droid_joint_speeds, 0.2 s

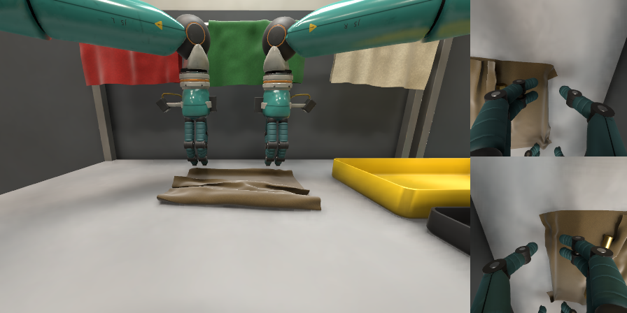R joints 109 47 -74 85 -94 86 62, 587 -86 49, 14 0 -99, -99 0 -14, 33, tips 0 -26 145, 12 25 147, -12 25 147. L joints 110 47 -75 86 -93 85 62, 584 81 51, 15 -1 -99, 99 -1 15, 33, tips 0 26 145, 12 -24 147, -12 -24 146. Torso joints 412. Base. Head 0 13. Camera 193 0 134, 98 0 -22, 0 -100 0

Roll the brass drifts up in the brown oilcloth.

[0.00, -0.04, 0.00, -0.11, 0.00, -0.01, -0.08, 0.73, 0.000, 0.000, 0.000, 0.000, 0.000, 0.000, 0.000, 0.000, 0.000, 0.00, -0.03, 0.00, -0.11, 0.02, 0.01, -0.08, 0.73, 0.000, 0.000, 0.000, 0.000, 0.000, 0.000, 0.000, 0.000, 0.000, 0.000, 0.000, 0.000, 0.00, 0.00, 0.00]
